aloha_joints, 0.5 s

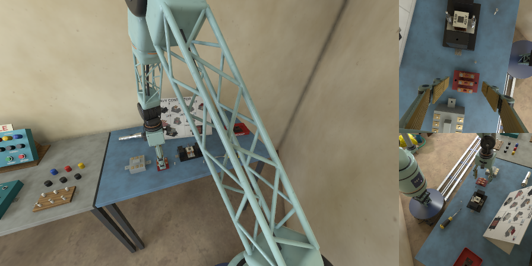R joints -16 39 113 0 28 107, 708 189 56, 0 0 -100, -100 2 0, 106. Torso joints 143. Base. Head -20 38. Camera 61 180 725, 74 -27 -61, -34 -94 0
[-0.274, 0.681, 1.971, -0.006, 0.492, 1.870, 0.60, 0.143, 0.000, 0.000, 0.000, -0.351, 0.662]

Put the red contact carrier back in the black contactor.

[-0.272, 0.721, 1.979, -0.002, 0.444, 1.862, 0.60, 0.143, 0.000, 0.000, 0.000, -0.352, 0.662]
